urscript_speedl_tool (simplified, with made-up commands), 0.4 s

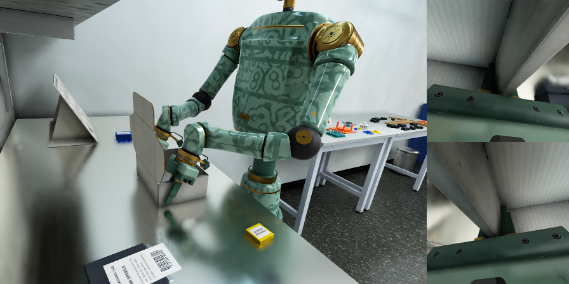R -217 416 868, -40 90 -18, 50 6 -86, 12. L -95 418 659, -36 89 -26, 50 -6 -87, 12. Base. Camera 1353, 3 33 94, 100 -10 0

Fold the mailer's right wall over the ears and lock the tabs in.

right: speedl(in_tool([0.007, 0.000, 0.017, 0.00, 0.02, -0.01]), a=5)
right: rq_move(227)
left: speedl(in_tool([0.011, -0.001, 0.018, -0.02, -0.02, 0.01]), a=5)
left: rq_move(229)
set_base([0.000, 0.000, 0.000])
